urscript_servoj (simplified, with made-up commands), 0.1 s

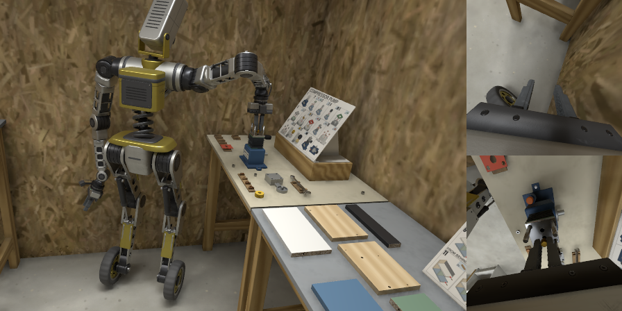R joints 57 136 -76 130 98 -75 149, 125 -501 980, -13 -6 -99, 46 -89 0, 12. L joints 9 18 -121 30 44 -32 22, 19 360 421, -22 40 -89, 83 56 4, 40. Torso joints 426. Base. Camera -1457 -647 1448, 92 15 -36, 20 -97 11
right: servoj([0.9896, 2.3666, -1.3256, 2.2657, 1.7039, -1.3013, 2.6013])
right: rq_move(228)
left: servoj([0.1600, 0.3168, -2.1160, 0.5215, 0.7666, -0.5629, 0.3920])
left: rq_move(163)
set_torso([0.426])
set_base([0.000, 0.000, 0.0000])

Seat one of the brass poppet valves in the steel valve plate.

right: servoj([0.9860, 2.3570, -1.3457, 2.2622, 1.6885, -1.2833, 2.6058])
right: rq_move(255)
set_base([0.000, 0.000, -0.0002])
